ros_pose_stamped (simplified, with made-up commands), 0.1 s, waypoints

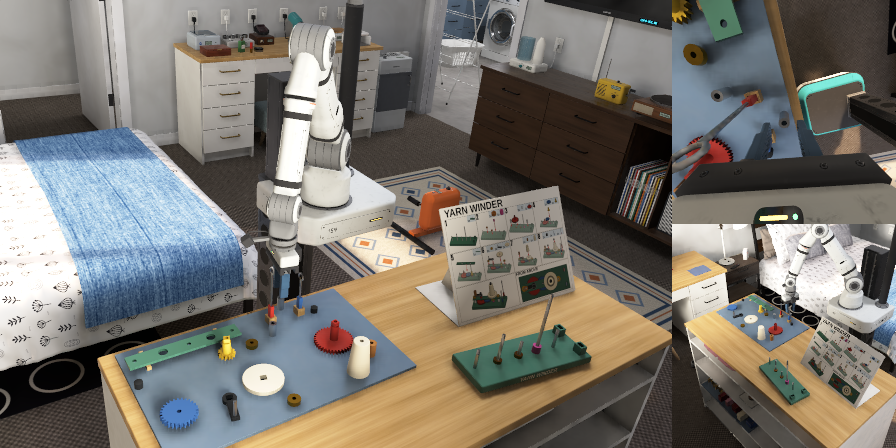R 320 -293 931, 0 -1 -100, -98 18 0, 36. Base. Camera 1436 -959 1811, -71 52 -47, 56 83 8
pose: {position: {x: 0.3196, y: -0.2930, z: 0.9311}, orientation: {x: 0.640, y: -0.768, z: 0.002, w: 0.002}}
gripper: {position: 0.0364}
base: {forward: 0.0000, left: 0.0000, turn_left: 0.000}

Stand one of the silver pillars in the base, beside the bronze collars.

pose: {position: {x: 0.3193, y: -0.2906, z: 0.8998}, orientation: {x: 0.640, y: -0.768, z: 0.002, w: 0.002}}
base: {forward: -0.0001, left: 0.0000, turn_left: 0.000}
